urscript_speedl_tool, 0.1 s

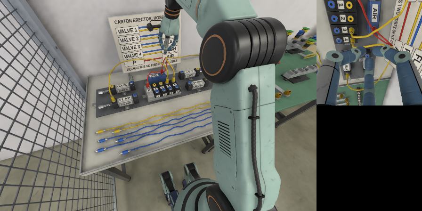R 40 294 584, -8 98 18, 18 -16 97, 15, tips 0 -15 146, 13 8 147, -14 8 147. Base. Head -17 53. Camera 553, 0 80 60, 100 0 0

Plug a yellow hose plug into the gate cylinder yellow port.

speedl(in_tool([-0.059, -0.186, -0.158, 0.10, 0.34, 0.41]), a=5)
rq_move(229)
set_thumb([0.000, 0.000, 0.000])
set_index([0.000, 0.000, 0.000])
set_middle([0.000, 0.000, 0.000])
set_base([0.000, 0.000, 0.00])
set_head([0.00, 0.00])
